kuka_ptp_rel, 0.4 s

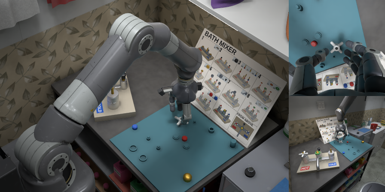R joints -5 54 3 85 -16 48 -62, 680 75 66, 0 0 -100, 52 86 0, 47, tips 0 -36 176, 30 34 179, 0 34 178, -30 34 178. Torso joints 879. Base. Camera -219 -719 1343, 47 53 -71, 75 -66 0

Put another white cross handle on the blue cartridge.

PTP_REL {A1 -0.03, A2 2.86, A3 -0.01, A4 -1.14, A5 0.29, A6 -2.03, A7 0.76}
